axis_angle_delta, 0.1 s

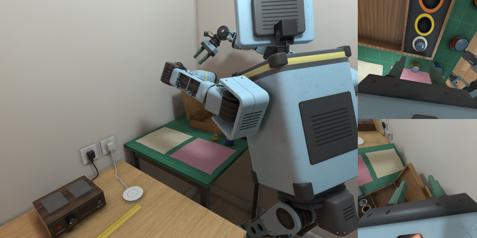R 653 85 1281, 32 67 -67, 86 9 51, 56. L 408 74 947, 0 0 -100, -89 -45 0, 58. Base. Camera -519 671 1411, 87 -32 -37, -37 -93 -6

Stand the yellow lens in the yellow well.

right position: 0.0 0.0 0.0
left position: -1.9 3.1 -1.6; rotation: 0.79 0.60 -0.05 0.1; gripper: 6.2
